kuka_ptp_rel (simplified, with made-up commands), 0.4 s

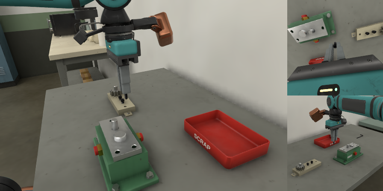R joints 27 -12 108 0 85 -16, 476 -216 139, 0 0 -100, 19 98 0, 12. Camera 279 -635 323, 47 78 -42, 84 -54 -7

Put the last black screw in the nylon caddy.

PTP_REL {A1 -8.45, A2 0.51, A3 0.29, A4 -0.22, A5 -0.43, A6 47.25}
GRIP(0.0)
